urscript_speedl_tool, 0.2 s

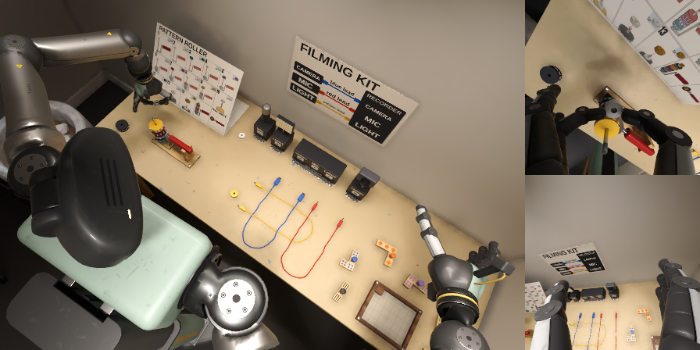R 405 617 146, 39 39 83, 85 20 -49, 126, tips 0 -75 145, 23 74 147, 0 74 147, -23 74 147. L -364 1055 745, 0 100 0, 100 0 7, 19, tips 0 21 129, 23 -80 144, 0 -16 131, -23 -80 144. Base. Camera 1217, 4 92 39, 100 -4 0

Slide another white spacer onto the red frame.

speedl(in_tool([0.000, 0.000, 0.002, 0.00, 0.00, 0.00]), a=5) # right
rq_move(0) # right
set_thumb([0.000, 0.000, 0.000]) # right
set_index([0.000, 0.000, 0.000]) # right
set_middle([0.000, 0.000, 0.000]) # right
set_ring([0.000, 0.000, 0.000]) # right
speedl(in_tool([-0.171, -0.014, -0.179, -0.01, -0.01, -0.50]), a=5) # left
rq_move(245) # left
set_thumb([0.000, 0.000, 0.000]) # left
set_index([0.000, 0.000, 0.000]) # left
set_middle([0.000, 0.000, 0.000]) # left
set_ring([0.000, 0.000, 0.000]) # left
set_base([0.000, 0.000, 0.00])
